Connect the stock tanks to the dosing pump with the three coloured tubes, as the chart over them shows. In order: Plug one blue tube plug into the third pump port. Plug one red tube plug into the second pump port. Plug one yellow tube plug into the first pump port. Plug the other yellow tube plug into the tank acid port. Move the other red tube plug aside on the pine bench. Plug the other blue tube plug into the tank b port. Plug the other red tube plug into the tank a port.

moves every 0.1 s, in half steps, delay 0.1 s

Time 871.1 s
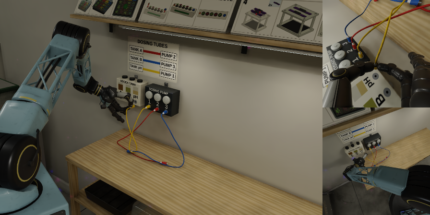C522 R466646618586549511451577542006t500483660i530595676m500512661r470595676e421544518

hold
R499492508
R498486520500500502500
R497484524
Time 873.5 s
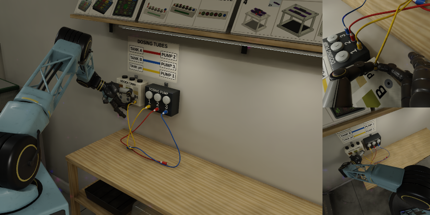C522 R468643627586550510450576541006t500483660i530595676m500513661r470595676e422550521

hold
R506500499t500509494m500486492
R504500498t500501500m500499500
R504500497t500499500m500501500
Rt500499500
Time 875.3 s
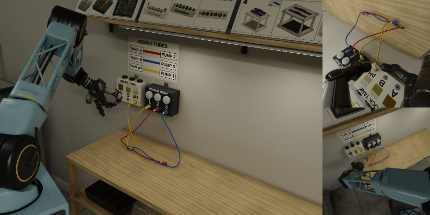C522 R448640610577563511445557561022t500476658i530624658m500521660r470624657e421531511

R482520496520548519500
R486520498520548515500
R488518499523550511500
R488520499525550509500
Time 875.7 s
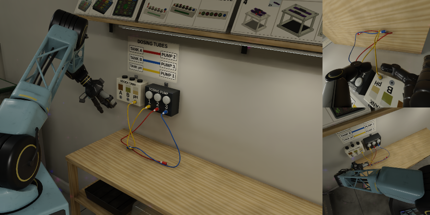C522 R444644608569572496465538586022t500476658i530624657m500521660r470624657e420537515

R488520499525548507500e505526513
R488518497526548505500
R488518497526548503500
R486518496526548499500
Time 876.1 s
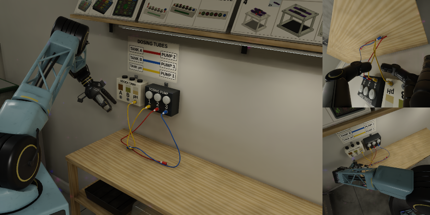C522 R441648608562577486499519598022t500476658i530624657m500521660r470624657e420542517

R488522497525548497500
R492532499525546495500
R496550500523544493500
R504576498519536492500e497552524
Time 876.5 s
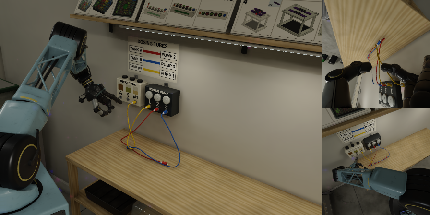C522 R438655607558579480534499594022t500476658i530624657m500521660r470624657e417549521

R510596499515528494500e503564527
R518602502510518497500
R520596502506510499500
R520588500
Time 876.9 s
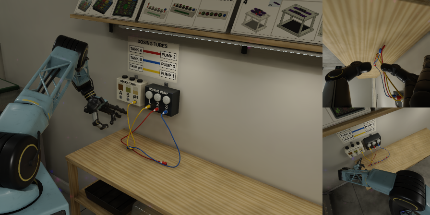C522 R442678607557578476552488585022t500476658i530624657m500521660r470624657e417563527

R518580502
R514562502
R510544501
R504522498
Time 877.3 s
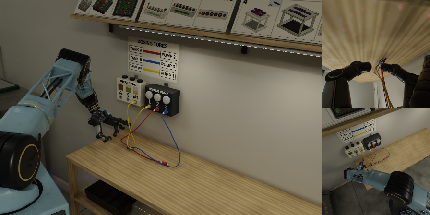C522 R444691608557578476552488585022t500476658i530624657m500521660r470624657e418573529

hold
hold
hold
hold
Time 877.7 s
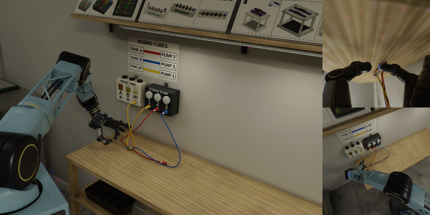C522 R445693608557579476552488585022t500476658i530624657m500521660r470624657e418573529

R514498486500494498500e515480494
R528498471500488498500
R538498472500494500500
R540500485500504500500
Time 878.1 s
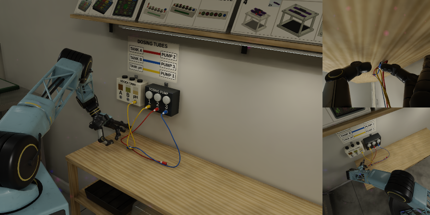C522 R450692604559578479547487587022t500476658i530624657m500521660r470624657e422568528

R543504497500512500500
R544504499500516500500
R546502502500518500500
R544502501500518500500
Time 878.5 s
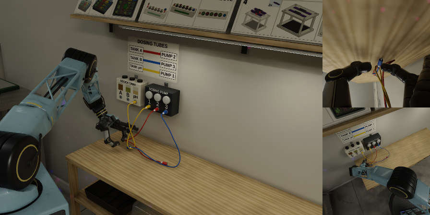C522 R458693603557578474555487582022t500476658i530624657m500521660r470624657e426572528

R540502501500516500500
R534500500500514500500
R520500500500508500500
hold
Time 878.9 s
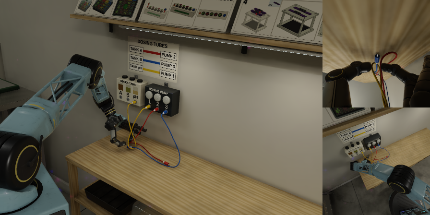C522 R466693604553578467564488576022t500476658i530624657m500521660r470624657e430577528

hold
hold
hold
R504502502t500503500m500497500
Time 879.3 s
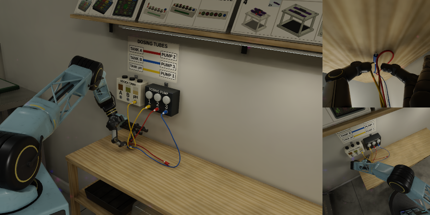C522 R466694604553578467564488575022t500476658i530624657m500521660r470624657e430577528

R507502507t500505500m500495500
Rm500495500
R502500500t500504500m500495500
Rt500503500m500495500
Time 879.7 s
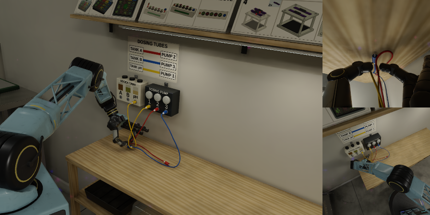C522 R467694605553578467564488575013t500481658i530624657m500516660r470624657e430579529

Rt500503500m500495500
Rt500504500m500495500
Rt500504500m500495500
Rt500505500m500495500
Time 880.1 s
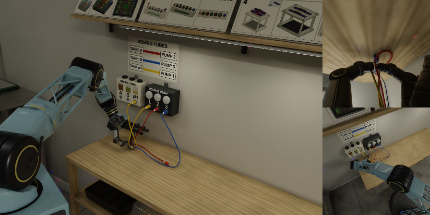C522 R467694605553578468564487575003t500484659i530624657m500510660r470624657e430579529

R502500500t500505500m500495500
R505498507507492495500t500505499m500494499
R508494513513482490500t500503499m500497499
R508490517518478486500t500503497i500499501m500495497r500499501
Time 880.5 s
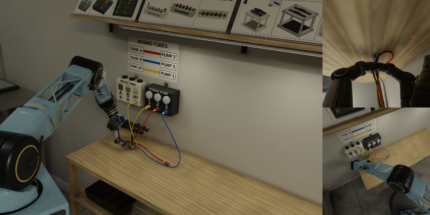C522 R468694606558577475559482579000t500486660i530624657m500509662r470624657e428575528

R510492519520476486500t500505496i500494505m500492495r500495505
R510494519520476488500t500507495i500493506m500490494r500493506
R510492517522476489500i500492506r500492506e485452488
R510490517521476491500i500492506r500492506
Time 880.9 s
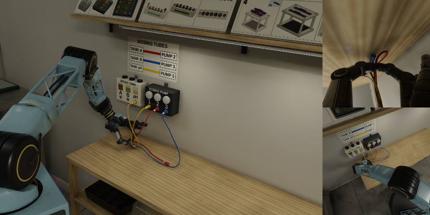C522 R470692611568573497542465584000t500487658i530618662m500508660r470618663e424565526

R512492516521476491500t500506497i500492506r500492506
R508494515519478492500i500492505r500492505
R505496513517482496500i500492505r500492505
R505498507510490497500i500492505r500492505
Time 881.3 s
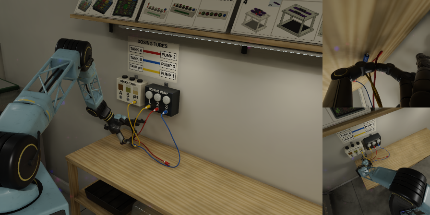C522 R472691615570568519526451583000t500487658i530607670m500508660r470607670e420558525

Ri500492505r500492505
Ri500492505r500492505
Ri500493504r500494503
hold
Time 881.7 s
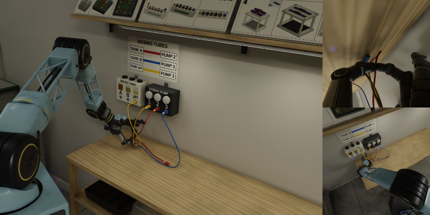C522 R472691616571568520525450583000t500487658i530599675m500508660r470599675e419557524

R502498500504500500500i500498501
R505494507515500496500r500498501
R508490513525502491500i500499500r500497501
R510490515531504490500
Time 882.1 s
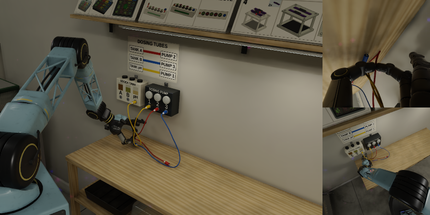C522 R473689617573564526524441577000t500487658i530597676m500508660r470597676e415557525

R512488516531502490500i500499500
R510490513529502491500i500498501
R507490511523502493500
R503496506513500495500
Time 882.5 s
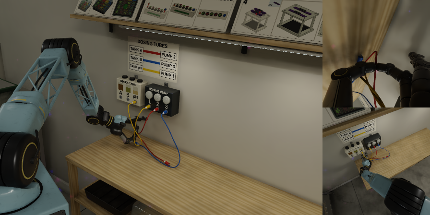C522 R475687621577553537522425562000t500487658i530595676m500508660r470595676e407559526

Ri500499500
R500500500500500498500
R500500500
hold
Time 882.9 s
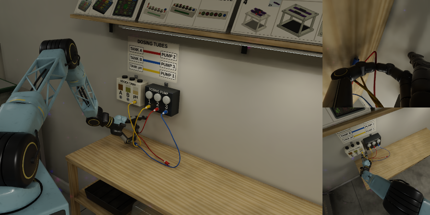C522 R476687621577551538521423561000t500487658i530594677m500508660r470595676e407560526

hold
Rt500504497i500503499m500493496r500502499
Rt500499498i500513493m500500498r500513493
Rt500492499i500521488m500510499r500517491
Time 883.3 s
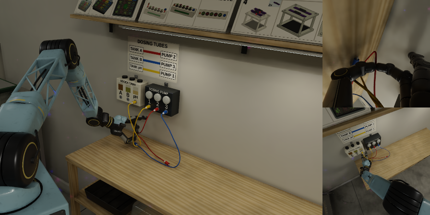C522 R476687621577551538521423561000t500486658i530598675m500508660r470598675e407560526

Rt500490500m500513500r500522486
Rt500490500i500516489m500513500r500519487
Rt500494500i500513490m500507501r500514489
Rt500498500
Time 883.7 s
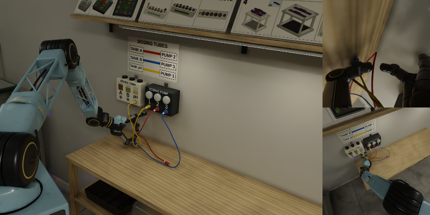C522 R476687621577551538521423561022t500476658i530620661m500522660r470623659e407560526

hold
R495496495r500503497
R481488490498500500500r500504496
R473486487492502503500
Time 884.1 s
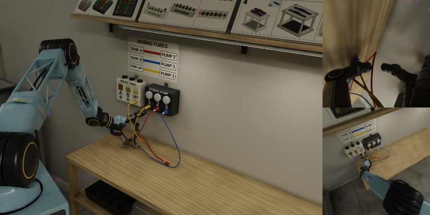C522 R474686620577551537520424561023t500476658i530625657m500522660r470622660e405558525

R477494489481506506500
R485506490473510509500r500503497
R487514492470512512500
R489514495468512514500
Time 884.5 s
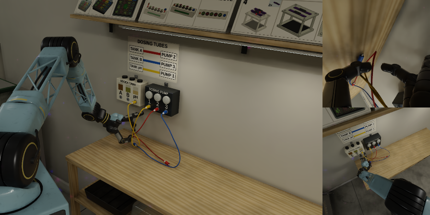C522 R470687617576561523529437572023t500476658i530625657m500522660r470621660e411558525

R491514495468512514500
R493516495470512516500r500503497
R491516495470512516500
R491514495472510515500
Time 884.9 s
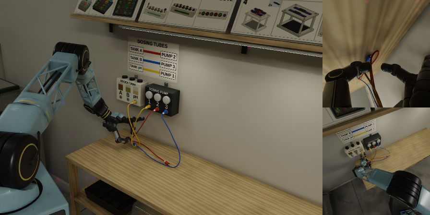C522 R468690616570572501541459581023t500476658i530625657m500522660r470620661e420565527

R493512495476508513500r500503497
R497508496483506510500
Rr500503497
Rr500503497
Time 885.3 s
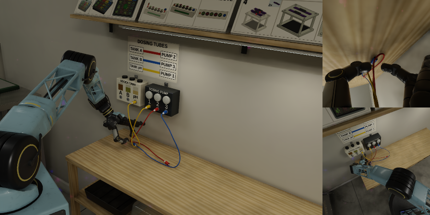C522 R466693614564576488547473584023t500476658i530625657m500522660r470619662e423572528

Rr500503497
Rr500503497
R500500500r500503497
hold
Rr500505496
R498498500t500501500m500498500r500509492
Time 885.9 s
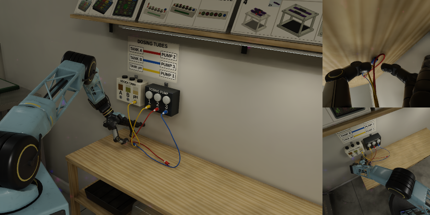C522 R466692615564576489547473584023t500476658i530625657m500522660r470616665e423572528

R481494506498500502500m500498499
R463490510496500503500t500504498i500498502m500494497r500504496
R447488486494502503500t500502500i500500499m500498500r500505495e488490499
R442490451492502503500t500502499i500499501m500496499r500504496
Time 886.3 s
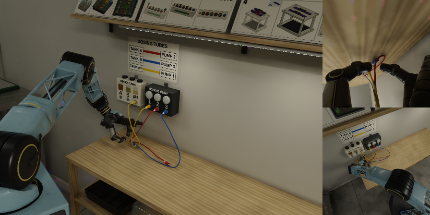C522 R459691614563577486548476584016t500479657i530624658m500518658r470618663e421572529

R440490426492502503500t500499501i500501499m500501502r500506494
R440490414491502505500t500500501i500504496m500501501r500505496
R440492410491504505500i500503497
R444492411491504505500r500505496e496444479
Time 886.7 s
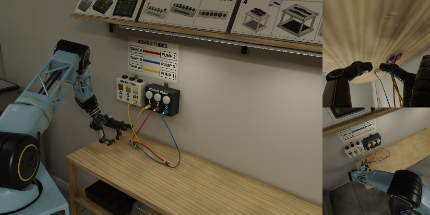C522 R446689597561577482549482585017t500479658i530623659m500518660r470621661e417558525

R463494405491504505500i500503497r500504496
R490494400491506505500
R528496407
R563496417498506502500r500501499
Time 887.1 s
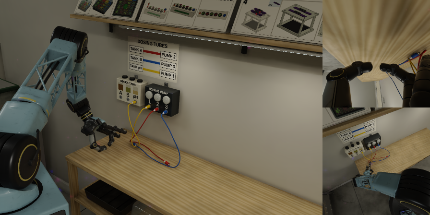C522 R443688577558578477551486585017t500479658i530622659m500519660r470624657e419546519

R584498426498506502500
R587500430e554470474
R587500432498504502500
R589500434
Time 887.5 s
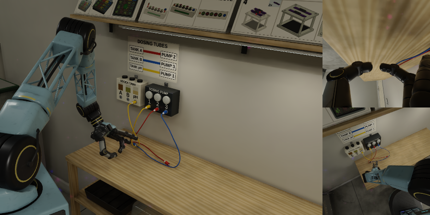C522 R462688561557578475554488583017t500479658i530622659m500519660r470625657e430539514

R590498436500504500500
R592500443
R595502465500502500500e551496482
R598506492500502500500e556514491
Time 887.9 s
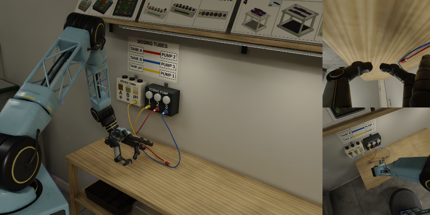C522 R482688550557578474555488582017t500479658i530622659m500519660r470625657e439535509

R591508527e548530502
R580508554e539542511
R568510569e534550516
R564510572
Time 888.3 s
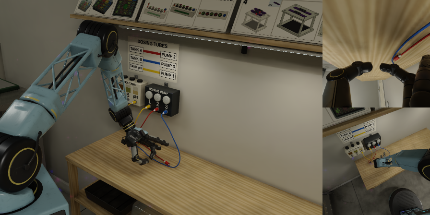C522 R500690560556578473556488582017t500479658i530622659m500519660r470625657e449543510

R560510566
R558512553
R551512530
R539508509
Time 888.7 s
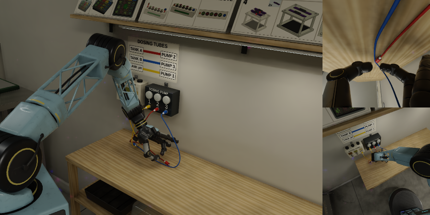C522 R512693571556578472557489582017t500479658i530622659m500519660r470625657e454554513

R522504499
hold
hold
hold
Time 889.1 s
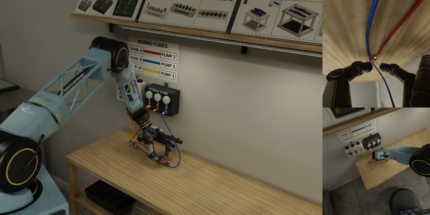C522 R515693571556578473556488582017t500479658i530622659m500519660r470625657e455555513

hold
hold
R502502498
R504504497500498500500
R506506497500496500500
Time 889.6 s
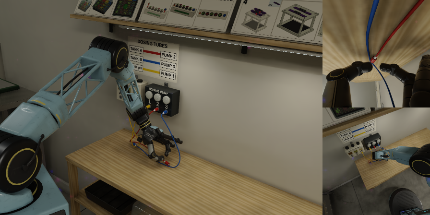C522 R516694571557578474555488583017t500479658i530622659m500519660r470625657e456555513

R506506497
R506508497500498500500
R507508495500496500500
R504508497
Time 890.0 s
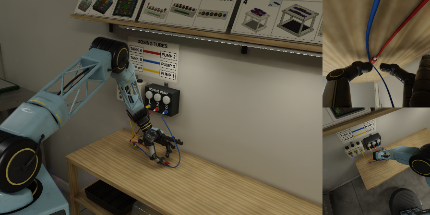C522 R517696570557578475553488584017t500479658i530622659m500519660r470625657e456555513

R502508496
R502510498
R502510498500498500500
R500510500
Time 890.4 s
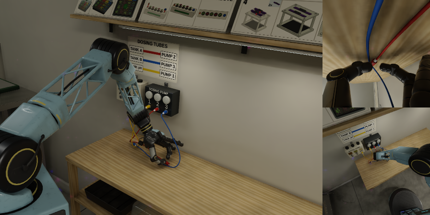C522 R518698570558578475552488584017t500479658i530622659m500519660r470625657e456556514

R500510500
R500510500e508508499
R500510500
R500498500
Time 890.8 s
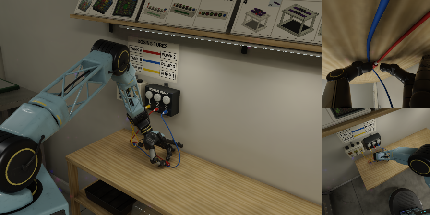C522 R518699569557578475552488584016t500479657i530622659m500519660r470625657e457558514

hold
hold
hold
hold
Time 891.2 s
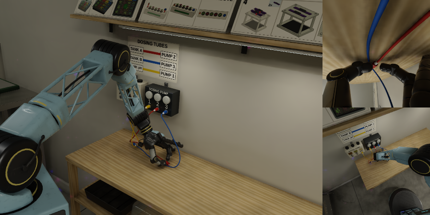C522 R518699570558578476552488584017t500479658i530622659m500519660r470625657e457557514

hold
R500502500t500502500i500502498m500498500
R500506500t500505500m500495500
hold
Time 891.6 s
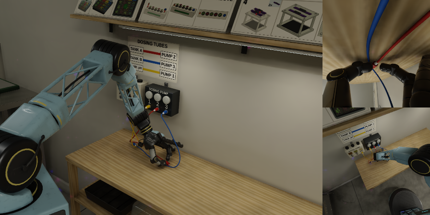C522 R517699570558578475552488584014t500480658i530622660m500517660r470625657e457558514

R502506500t500499500i500503497m500495500
Rt500498500m500495500
Rt500501499i500503497m500496498r500499501
Rt500508497i500500499m500488493r500494505
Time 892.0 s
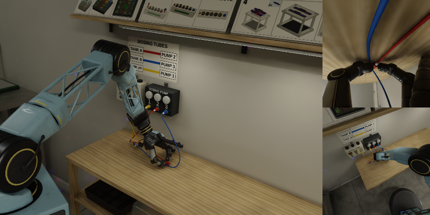C522 R518699570557578475552488584009t500481657i530621661m500513660r470624657e457558514

Rt500514494i500497503m500480487r500493506
Rt500515493i500494505m500477485r500492506
Rt500515492i500493506r500492506
Rt500515492i500492506r500492506
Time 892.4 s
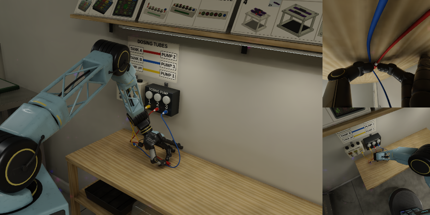C522 R517699570558578476552488584000t500485656i530617664m500508658r470616664e457558514

Ri500493505m500481488r500492505
R500504498t500512495i500492506m500484491r500492505
Rr500492505
R500502496m500483490r500492505
